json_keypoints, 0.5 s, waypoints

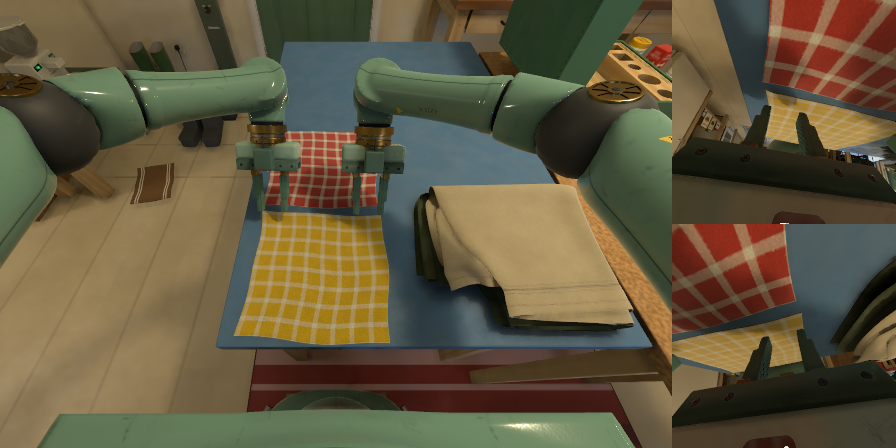R 501 -65 817, -57 2 -82, -4 -100 0, 36. L 511 126 814, -57 3 -82, -4 -100 0, 36. Base. Head 0 57. Camera 194 0 1236, 54 0 -84, 0 -100 0
{"right": {"points": [570.1, -67.7, 915.2, 502.4, -36.8, 817.0, 500.3, -92.9, 816.9]}, "left": {"points": [579.3, 123.2, 912.8, 509.3, 98.2, 814.4, 511.8, 154.5, 814.5]}, "base": [0.0, 0.0, 0.000], "head": [-0.002, 0.999]}

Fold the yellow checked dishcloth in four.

{"right": {"points": [561.7, -66.8, 898.3, 495.3, -36.1, 799.1, 493.2, -92.2, 799.0]}, "left": {"points": [572.5, 121.1, 896.3, 503.8, 96.1, 797.1, 506.3, 152.4, 797.2]}}
